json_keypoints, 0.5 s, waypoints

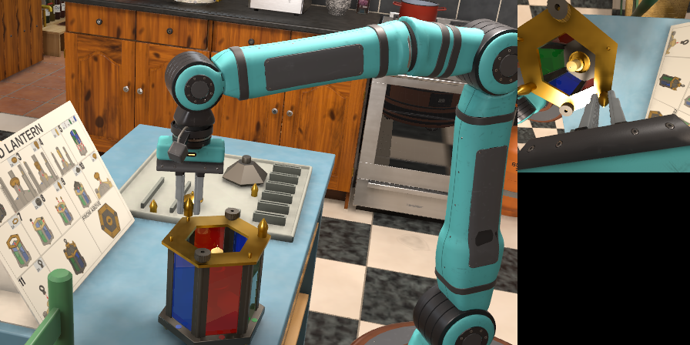R 663 62 201, -1 1 -100, 99 -13 -1, 17. Camera 789 1118 731, -21 -89 -39, -98 19 8
{"arm": {"points": [663.3, 61.3, 321.1, 644.2, 64.3, 201.2, 681.0, 59.5, 201.0]}}

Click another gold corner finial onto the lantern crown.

{"arm": {"points": [663.3, 62.2, 308.9, 652.5, 64.1, 189.0, 672.6, 61.4, 188.9]}}
